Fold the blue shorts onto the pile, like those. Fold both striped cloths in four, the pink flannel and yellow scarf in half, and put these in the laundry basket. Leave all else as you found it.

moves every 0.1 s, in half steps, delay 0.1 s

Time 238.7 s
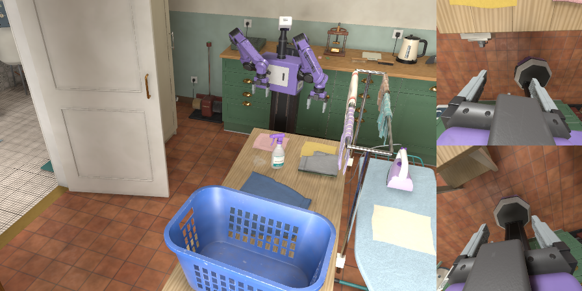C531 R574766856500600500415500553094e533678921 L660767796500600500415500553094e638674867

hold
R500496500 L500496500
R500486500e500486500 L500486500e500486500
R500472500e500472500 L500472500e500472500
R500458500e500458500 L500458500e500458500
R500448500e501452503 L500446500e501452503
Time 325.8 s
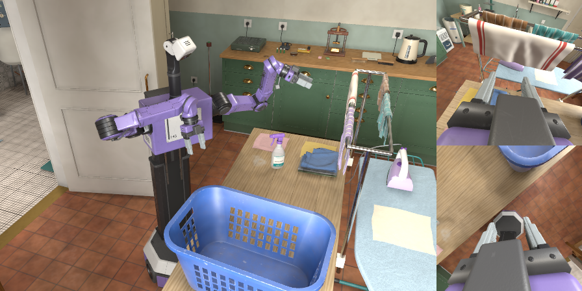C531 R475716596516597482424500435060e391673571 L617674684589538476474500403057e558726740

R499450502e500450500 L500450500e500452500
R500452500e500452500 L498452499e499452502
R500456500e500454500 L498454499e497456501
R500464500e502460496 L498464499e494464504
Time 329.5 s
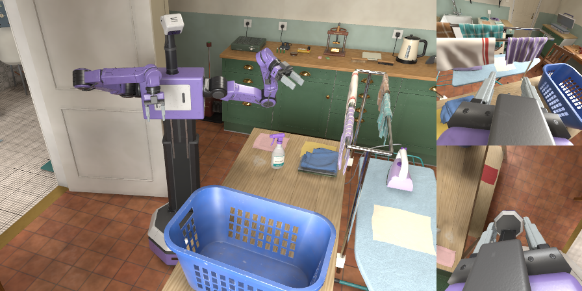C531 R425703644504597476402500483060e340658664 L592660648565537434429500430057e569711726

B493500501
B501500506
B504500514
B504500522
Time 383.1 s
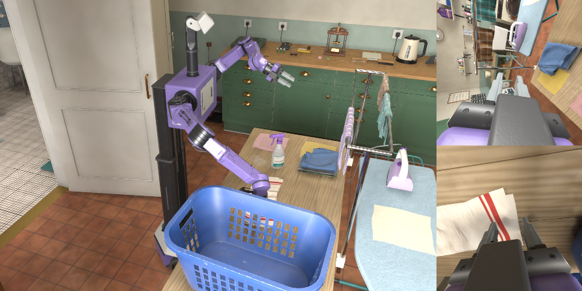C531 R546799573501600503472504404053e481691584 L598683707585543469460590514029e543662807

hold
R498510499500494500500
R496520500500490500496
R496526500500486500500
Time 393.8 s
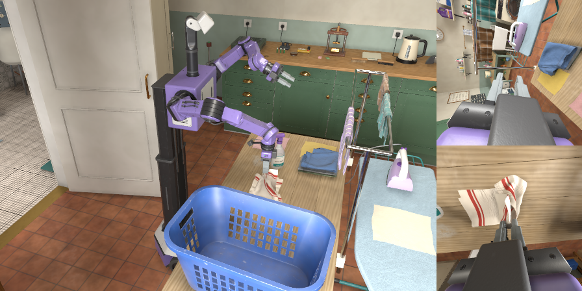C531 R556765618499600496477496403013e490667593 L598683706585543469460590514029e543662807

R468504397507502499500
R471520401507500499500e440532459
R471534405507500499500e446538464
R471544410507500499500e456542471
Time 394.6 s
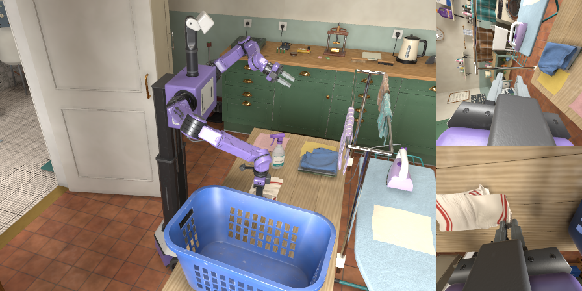C531 R546778585501600507477507403013e474680582 L597683707585543469460591514029e543662807

R486574454505500498500
R490574465505502498500
R492574474506502496500
R495574482505500498500
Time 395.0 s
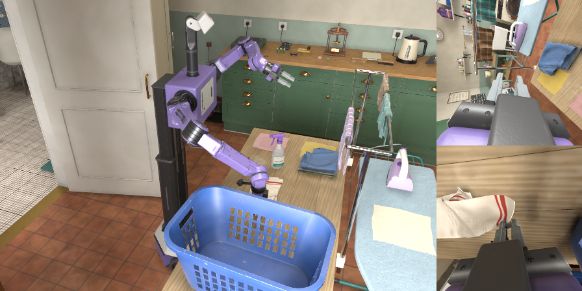C531 R544792577502599511476511404013e476687582 L598683707585543469460590514029e543662807

R497572488505500498500
R499550493
hold
R500504500501500498500
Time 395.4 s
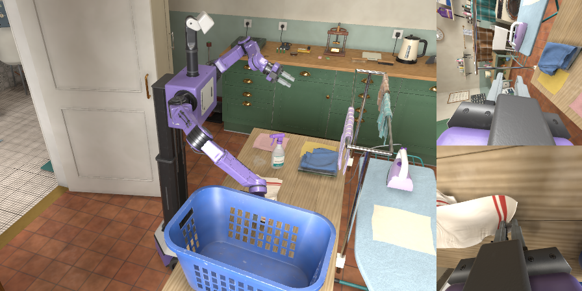C531 R544802576503599513476514404013e480693583 L598683706585543469460590514029e543662807

hold
hold
hold
R498500495499500502508e494502499
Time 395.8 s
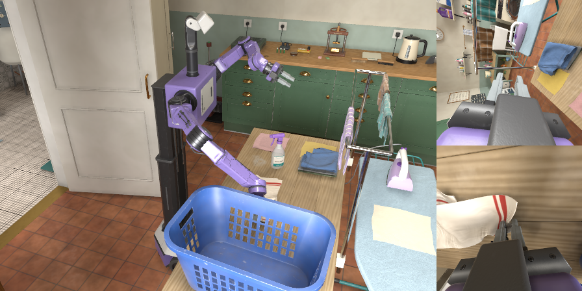C531 R544802576504599514477514404013e479693583 L597683707585543469460591514029e543662807

R495498491497500501510e493504497
R494498489
R497498492497500501513
R499498493497500501500
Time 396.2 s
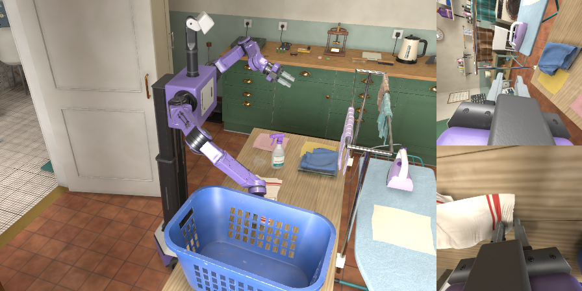C531 R543802574503599512476513404036e478694582 L598683707585543469460591514029e543662807

R500496496497500501511
R499492497496500498500
R498482504495502497500
R495450511491502496500
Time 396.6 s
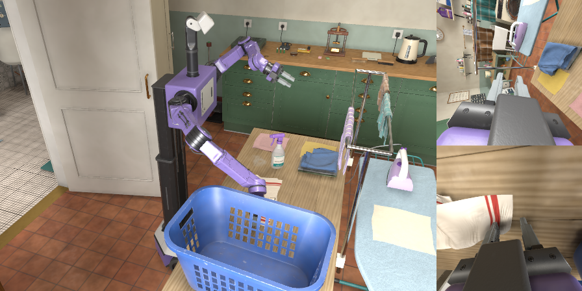C531 R543801573503599510476511403047e478693582 L598683707585543469460590514029e543662807

R493418519489502495500
R489398528490504493500e434442485
R484396539492504494500e429454487
R479398550494504495500e424466489
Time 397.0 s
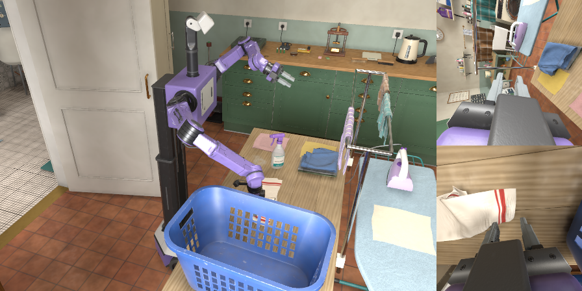C531 R541786577507600504475506403047e471684580 L598683707585543469460590514029e543662807

R474402561494504495500e420478492
R470404570494504493500
R468406575494504493500
R467404577495504496500
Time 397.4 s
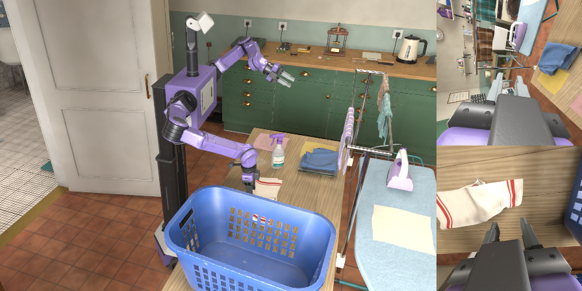C531 R536766590513599499472502404047e452680578 L598683706585543469460590514029e543662807

R469406576495504496500
R472408571495502496500
R474412565495502496497
R478414558495504496500
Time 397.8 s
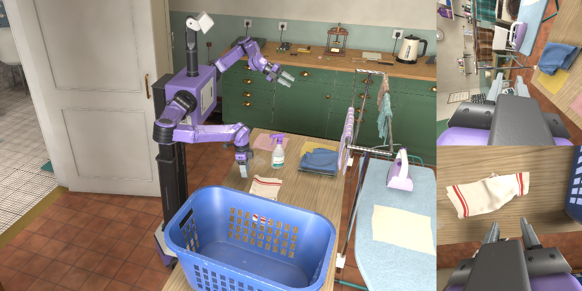C531 R531748604517598495470500405045e443682579 L598683707585543469460590514029e543662807

R480416553498504495496e488508501
R483418547499504493500
R484420543499504493500
R486420540497504492500e501484503
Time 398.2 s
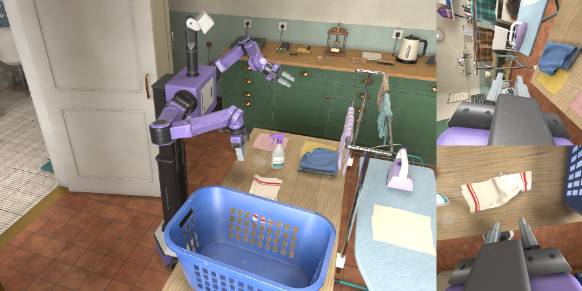C531 R528735612521598493468500405041e441684579 L598683707585543469460590514029e543662807

R490426537496502494500e506482501
R493452525
R497478512
hold
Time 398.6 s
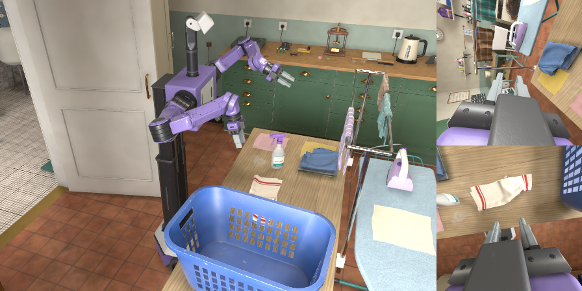C531 R526723618524597491467499406041e442680579 L598683707585543469460591514029e543662807

hold
hold
hold
B500500497
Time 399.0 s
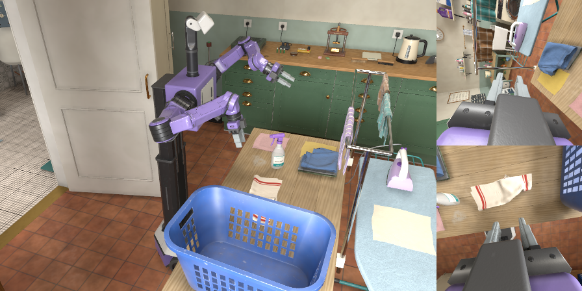C531 R526723618524597491467500406041e442680579 L598683706585543469460590514029e543662807

B500500491
B499500483
B499500475
R497500497501502498500 L497500497 B499500469
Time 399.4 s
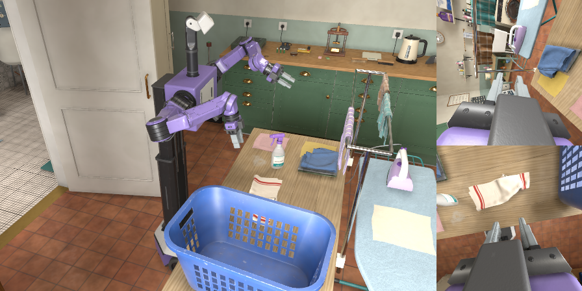C531 R521723615524597490462500407041e435680580 L597683700584543465461590516029e547662803

B499500463
L499500497 B499500457
B498500451
B498500446
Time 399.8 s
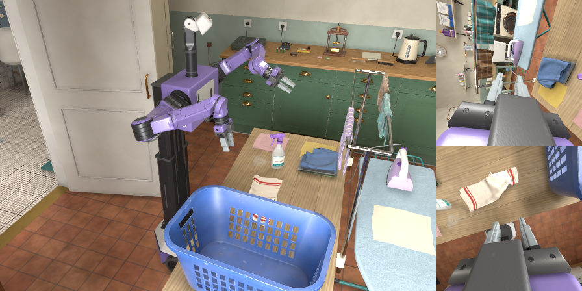C531 R510723608523597488452500412041e423681582 L594683685579543457463590520029e554662794

B498500440
L498498499 B498500435
R498500499 B498500431
B498500428
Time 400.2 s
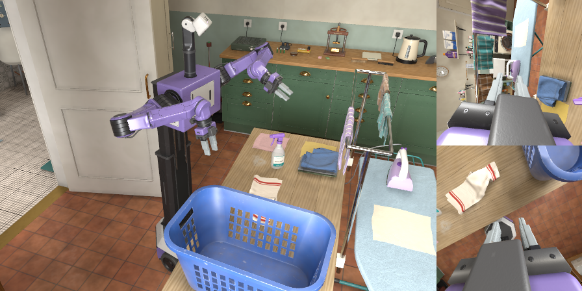C531 R488723600520597484437500423041e399681590 L585683660570543443467590527029e566662776

B497500425
B497500422
L497500501 B497500419
R497500501 B497500416
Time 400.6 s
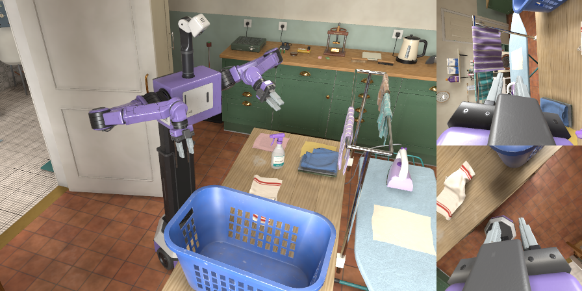C531 R456723596515597479419500442041e365681611 L566683628553543427475590534029e578662742

L498500499 B497500415
B497500415
B497500415
B497500415
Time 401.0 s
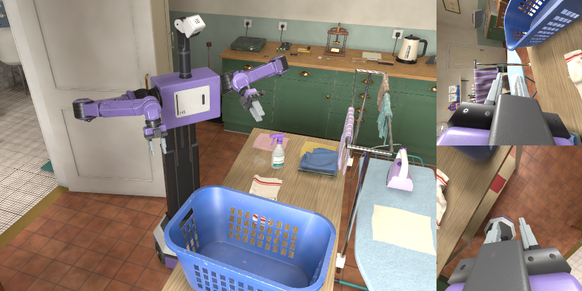C531 R425723600510597476407500464041e340682638 L539683603533543416485590540029e579662710

B497500417
B497500419
B498500420
B498500423
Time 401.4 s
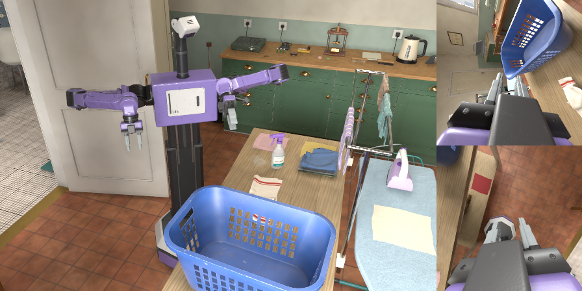C531 R396723611503597474401500488041e324682669 L508683586511543410495590542029e573662680

B497500426
L502500501 B497500431
B498500435
R502498501 B498500440
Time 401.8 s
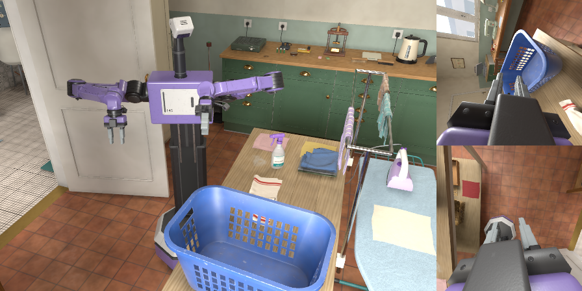C531 R375723626498596474400500510041e316682698 L479683578492543410504590542029e562662656

B498500444
B498500450
L502500501 B498500456
R502500501 B499500462
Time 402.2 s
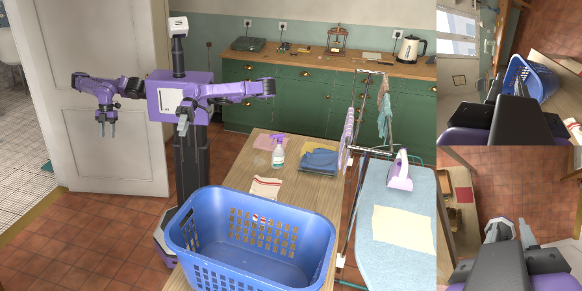C531 R362723639494597475403500525041e315681719 L457683576478543412510590541029e551662640

R503500499 B499500469
L503500499 B499500476
B499500482
R503500499 L504500500 B500500488
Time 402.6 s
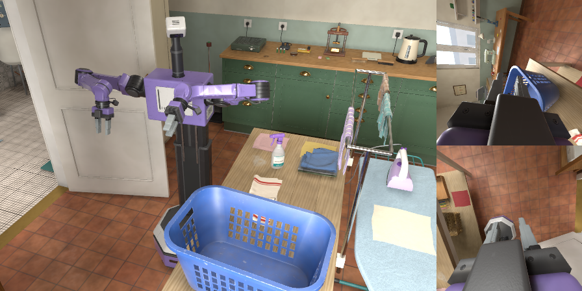C531 R356723647492596475405500532041e315681730 L446683577471543414514590540029e545662633

hold
B506500500
B518500501
B531500501
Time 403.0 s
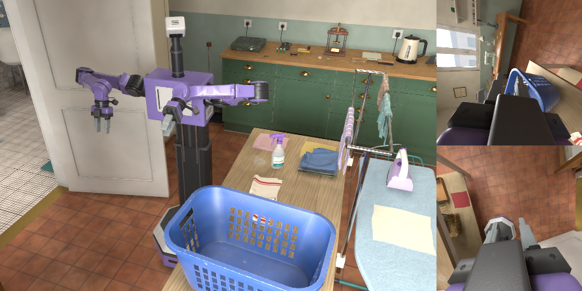C531 R355722647491596475406500533041e315681731 L444682576470542414514591540029e544662631

B542500502
B551500502
B559500501
B563500501
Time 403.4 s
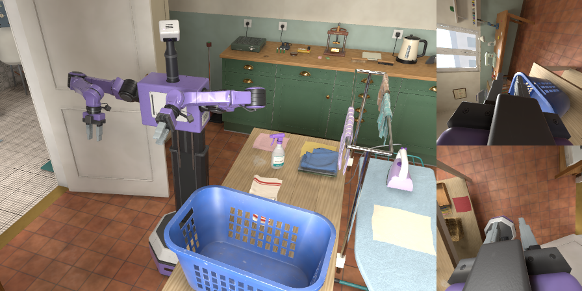C531 R348723624491596475406500533041e308681708 L437683553470543415514590540029e537662609

B564500501
B562500501
B558500500
B552500500
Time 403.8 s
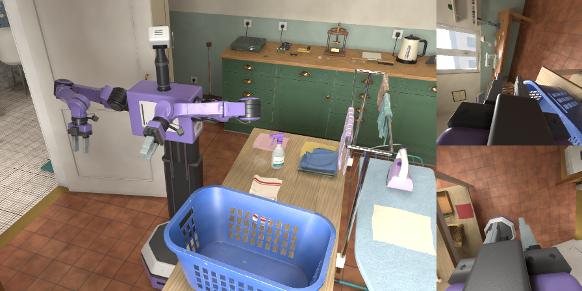C531 R340723598492597475406500533041e300681682 L430683527470543415514590540029e530662583

B543500500
B532500500
B520500500
hold
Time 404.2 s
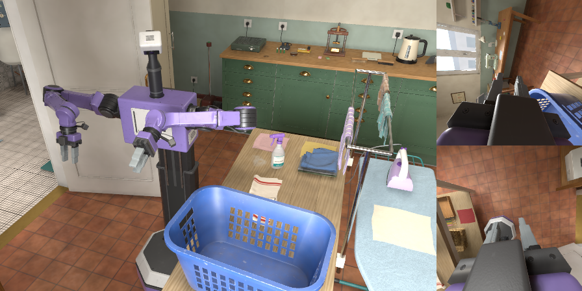C531 R336723584492597476406500533041e297681669 L425684513470543415514590541029e526662571

B501500504
B499500510
B500500517
B500500524
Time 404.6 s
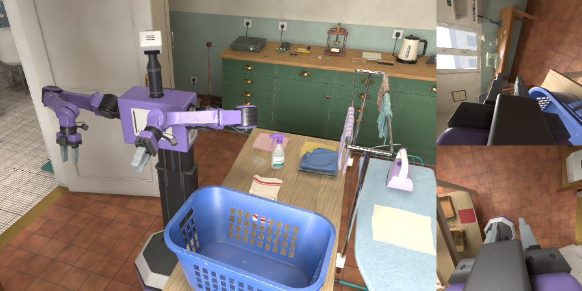C531 R338723582492596475405500530041e296681664 L430683514473542414513591540029e528662571

L501502494 B501500531
R502500496 L503500497 B501500537
R502498501500498500500 B501500543
B500500550
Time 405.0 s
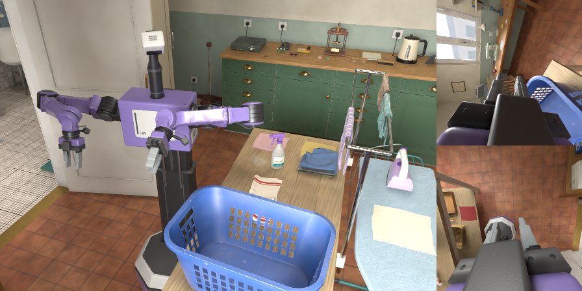C531 R347723571495597474402500519041e296681648 L445683513482543411508590542029e537662582

R502498501 B500500556
L502500501500498500500 B501500560
B501500565
B501500569
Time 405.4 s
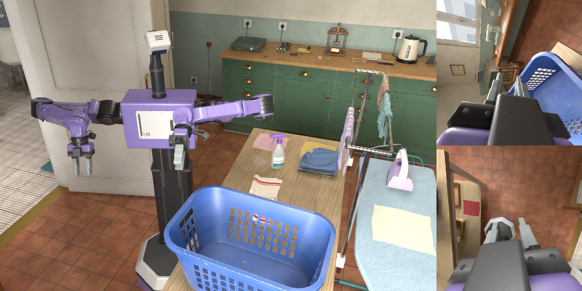C531 R361723559499597474400500504041e298681631 L467683517497542410501591542029e545662596

B501500573
R502500501 B502500576
R502500501 B501500579
B501500582
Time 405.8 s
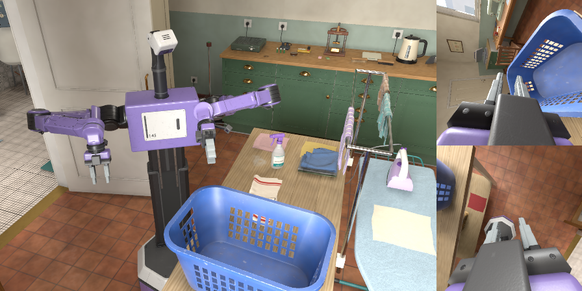C531 R388723543506597475402500478041e310680594 L501683530520543412491590542029e557662629

L502500501 B501500583
B502500584
B501500585
B501500585
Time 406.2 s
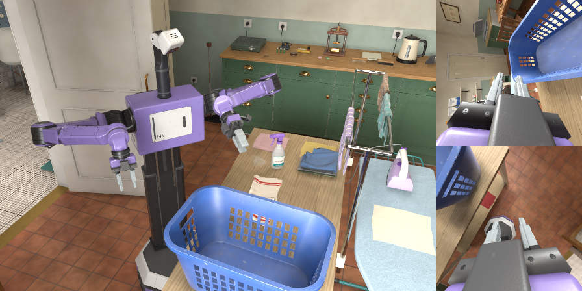C531 R418723536512597477411500454041e330680565 L531683551541543420480590538029e560662662

B501500584
B502500583
B501500582
B501500579
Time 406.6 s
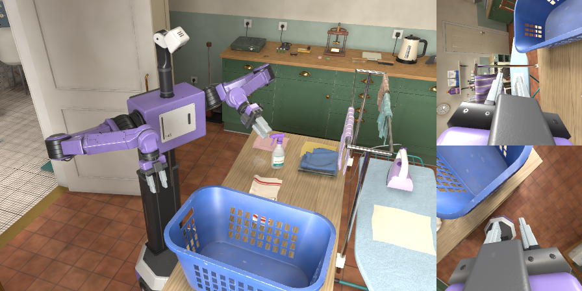C531 R449723536517597481425500434041e356680542 L554683579560543432472590532029e555662693

B501500575
B501500572
B501500568
B501500564
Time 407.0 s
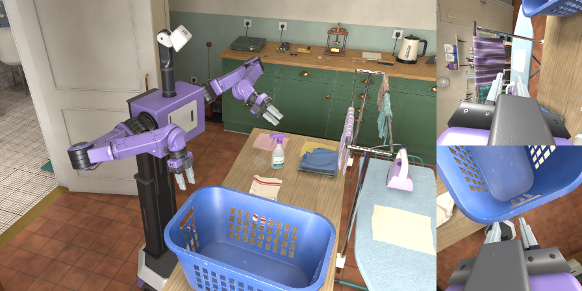C531 R472723541521597484439500420041e376680531 L567683604572543445466590526029e547662713

B501500559
L499500497 B501500554
B501500547
R498500499 B501500541
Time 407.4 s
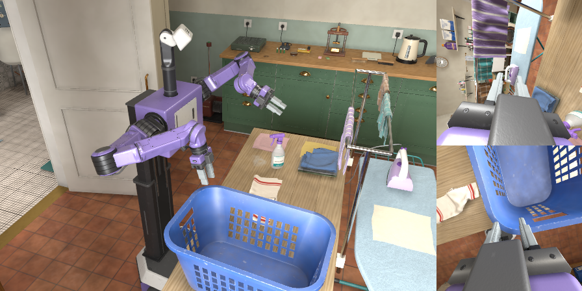C531 R493723551523597489456500410041e404680522 L574683630581543460462590519029e532662736

B501500535
B500500529
R498500499 B500500523
B500500516
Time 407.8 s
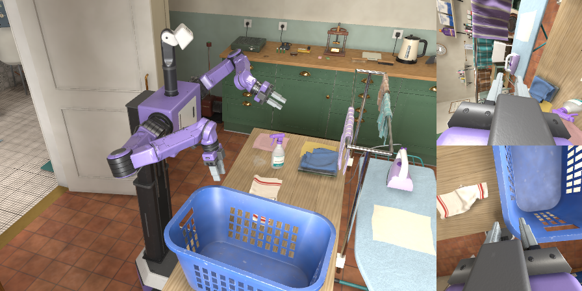C531 R502723556524597491464500407041e416681519 L576683643584543468460590515029e524662745

R496500498 L499498497 B501500508
hold
L500500496
hold
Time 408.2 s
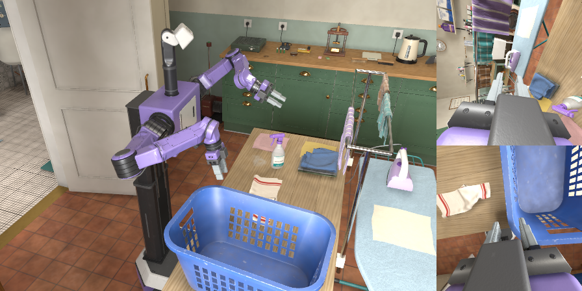C531 R503723557525597491465500406041e418681519 L576683645585543469460590514029e523662746

hold
hold
hold
hold
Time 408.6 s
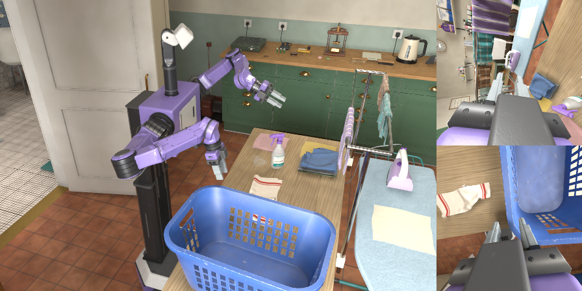C531 R503723557525597491465500406041e418681519 L576683645585543469460591515029e523662745

hold
hold
hold
Re497486503
hold
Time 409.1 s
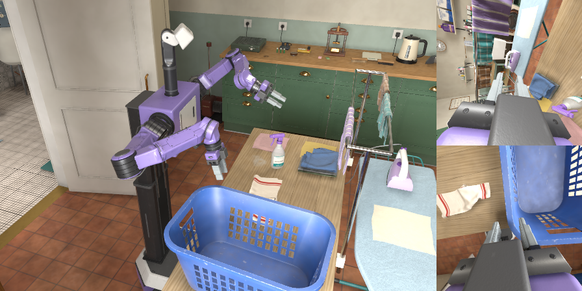C531 R503723557525597491465500406041e418681519 L576683645585543469460590515029e523662745

Re493476506
hold
hold
hold
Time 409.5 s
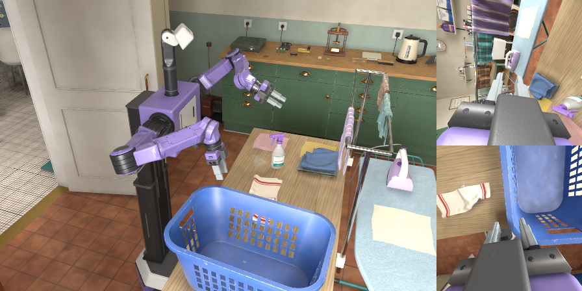C531 R503723557525597491465500406041e417677520 L576683645585543469460590515029e523662745

R511500518499500502497 L500520500498492508503
R524500538501500503500e541436510 L500542500497486516500
R534502551e560430514 L501558503494480522500
R539504553503500503500e567446513 L505562504494478523500
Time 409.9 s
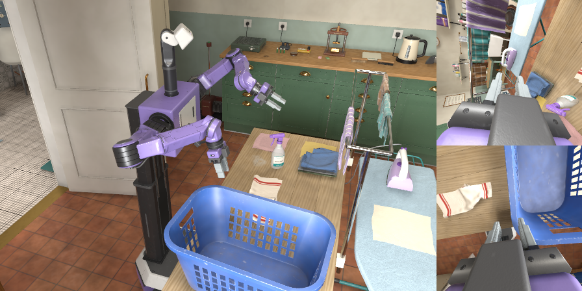C531 R506723562523597491465500406038e423668522 L576689645583549474452587510032e525661743

R540504552503498503500e569448518 L503562503493478525500
R539506549503498503500e567450522 L501564503495478526500
R538506546503498503500e565454526 L499564502495478526503
R539508544503500503500e564462527 L501566503495478526500
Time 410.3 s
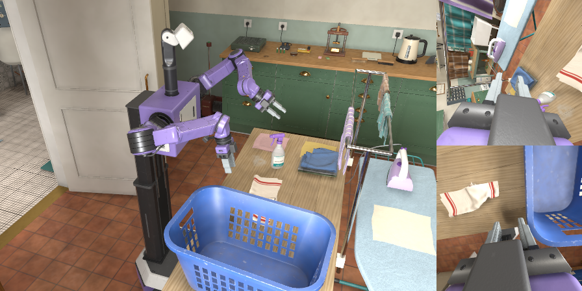C531 R513724570521597492466500406038e433660524 L577699645578560483439579500032e527661739

R540510543503500503500 L503570503495478526500
R542512539503500503497 L503572503494476528500
R542512533503498503500 L503574503494474528500e518514475
R541514526503498503500 L501576503493474530500
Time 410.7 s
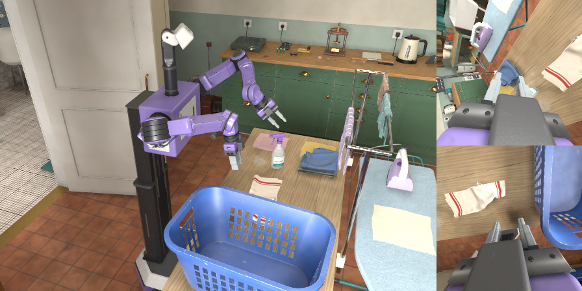C531 R522726579517598493466500406035e448653531 L577714646567574492426566485035e530662732

R540518518503500503500 L500578504494472528500
R541522512503500503500 L503578503493470525500
R542534508502500505500 L504580506494468523500e518522471
R547544504502500505500 L505582504494466522500e520528472
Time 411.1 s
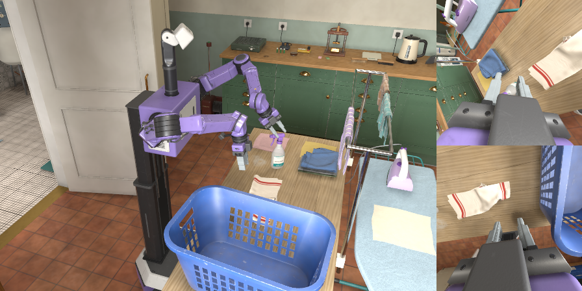C531 R528730581515599495466500406035e455652534 L578727646556583500421553469035e533664728

R550556501502500505500 L506584507494466522500
R553566500502500505500e560534514 L508584506493466521500
R552574497502500505500e560542514 L506582505492466523500
R550580497502500505500e560550514 L506582505492466523500
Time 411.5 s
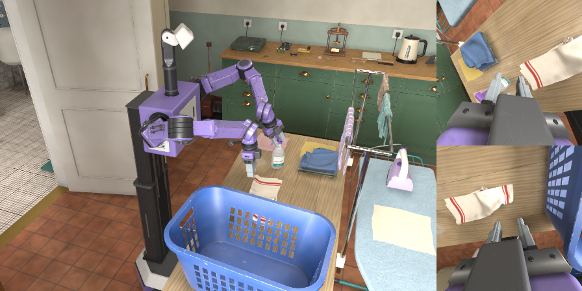C531 R538741582510599496466500406035e466656538 L579743647543590507423540450035e536669723

R549582494503500503500 L506582505494466522500
R545584494503500503500 L506582505495466520500
R539584492502500505500 L506582505495468520500e512542475
R535582490502500505500 L506580505493470519500e511550481
